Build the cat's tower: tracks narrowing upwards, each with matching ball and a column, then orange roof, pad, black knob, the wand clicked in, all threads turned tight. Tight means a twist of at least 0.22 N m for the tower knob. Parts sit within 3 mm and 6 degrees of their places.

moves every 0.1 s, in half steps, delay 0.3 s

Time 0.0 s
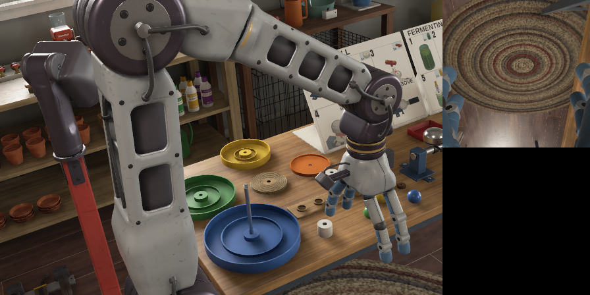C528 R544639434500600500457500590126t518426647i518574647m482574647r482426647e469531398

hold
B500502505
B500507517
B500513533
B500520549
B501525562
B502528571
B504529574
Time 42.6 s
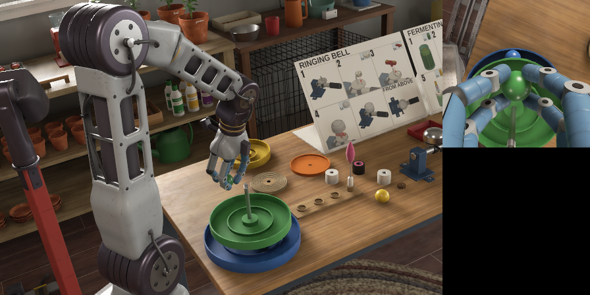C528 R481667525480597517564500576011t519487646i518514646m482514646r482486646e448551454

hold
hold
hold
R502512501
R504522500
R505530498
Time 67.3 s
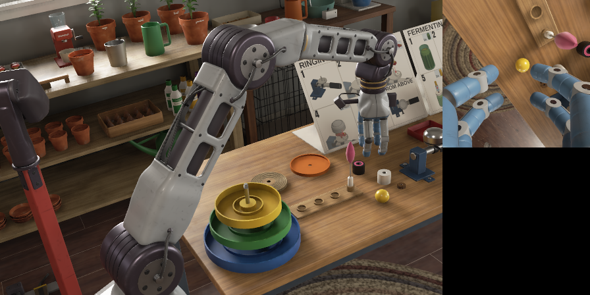C528 R574661538500600500505500600034t518474647i518524647m482524647r482476647e498575485

R513570504
R510566503500498500500
R508558502500498500500
R506548501
R506540501
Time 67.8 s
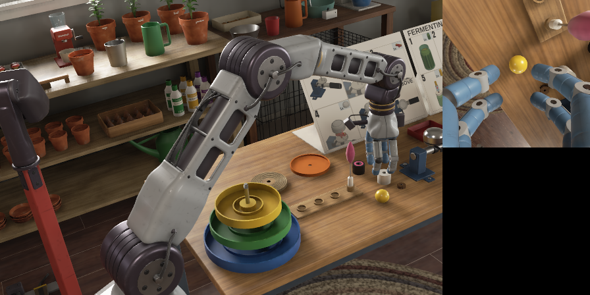C528 R579677540500600500501500600034t518475647i518525647m482524647r482475647e505583489

R504530502
R504518502500498500500
R502510501
hold
hold
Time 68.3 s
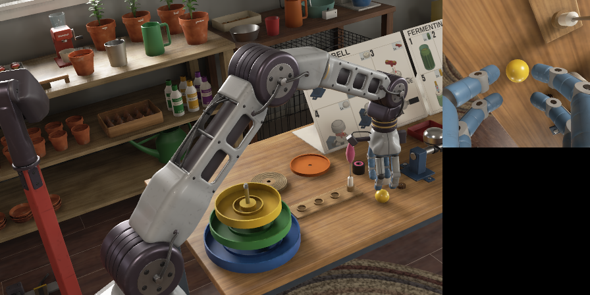C528 R581687540500600500500500600034t518475647i518525647m482524647r482475647e509588491

hold
R499514502
R498530504
R499542502
R500540500t500502500i500498500m500498500r500502500
R500534500t500505500i500495500m500495500r500505500
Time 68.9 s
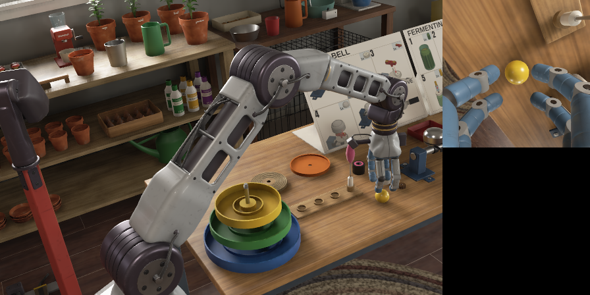C528 R581690540500600500500500600034t518475647i518525647m482524647r482475647e510589491

R500522500t500505500
Rt500505500i500495500m500495500r500505500
R498502499t500505500i500495500m500495500r500505500
Rt500505500i500495500m500495500r500505500
R500502500t500505500i500495500m500495500r500505500
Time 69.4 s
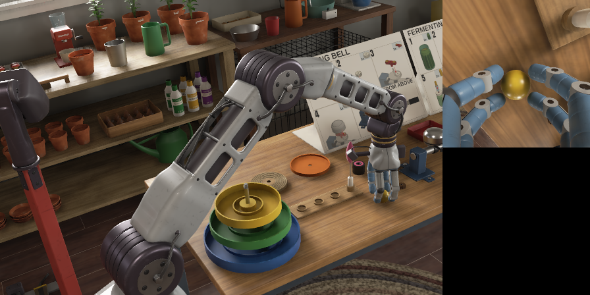C528 R581698541500600500500500600025t518479647i518521647m482520647r482479647e512592493

Rt500505500i500495500m500498500r500505500
Rt500502499i500497499m500496499r500503499
Rt500506497i500491496m500490496r500509496
Rt500510495i500484493m500484493r500515493
Rt500509496i500486494m500485494r500513494
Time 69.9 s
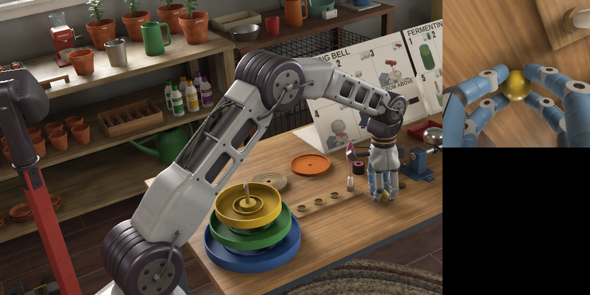C528 R581698541500600500500500600015t519485647i518516647m482516647r482484647e512592493

Rm500487495r500513495
R500496500i500487495r500514494
R500472500m500487495
R497442501t499508497
R494402499500502500500i500486494r500515494
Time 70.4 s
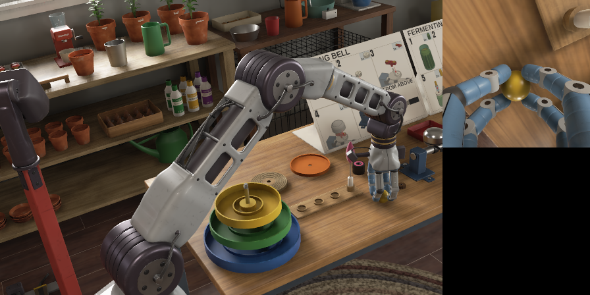C528 R581698541500600500500500600010t519487645i518514646m482513646r482486646e512592493

R487380498m500486494
R473368496501506503500
R453378492500508504500
R420408485501514507500
R390440479500520509500
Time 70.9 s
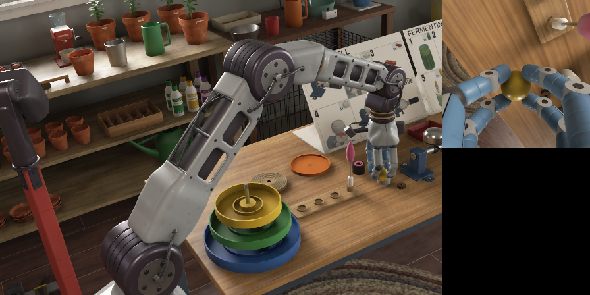C528 R579677540500600500501500600010t519487645i518514646m482513646r482486646e507585490

R370466474501524512500
R364476473501524512500
R362482472503524512500
R361484474503524512500
R362484472503526512500
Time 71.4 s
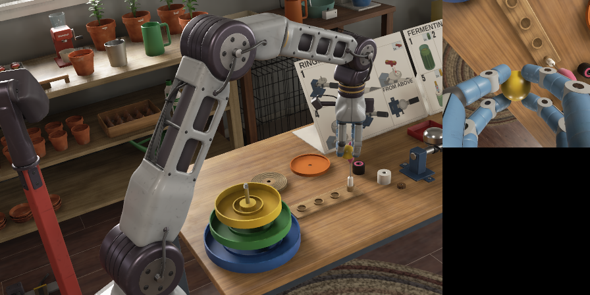C528 R554659535494600502516499599010t519487645i518513646m482513646r482486646e489568481

R359484473503526512500
R360482472505524513500
R362484472505524513500
R362486472505524513500
R366496474505524512500
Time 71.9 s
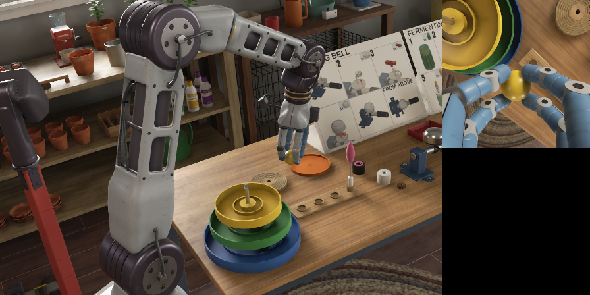C528 R523655529486599506535499593010t519487645i518513646m482513646r482486646e466556468

R386524478505520509500
R412552484503516508500
R449560491502510505500
R476552495i501486494m501486494r501516493
R494532499
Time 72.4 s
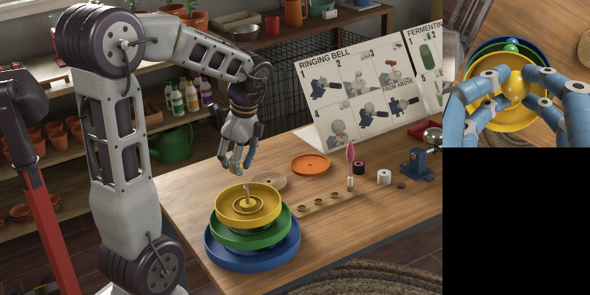C528 R489654522479597514553499585010t519487645i518513646m482513646r482486646e446551451

hold
hold
Ri501486494m501486495r501515494
R501502498i501486494m501486495r501516494
R504512497i501486494m501486494r501516493
R505522498i501486494m501486494r501516493
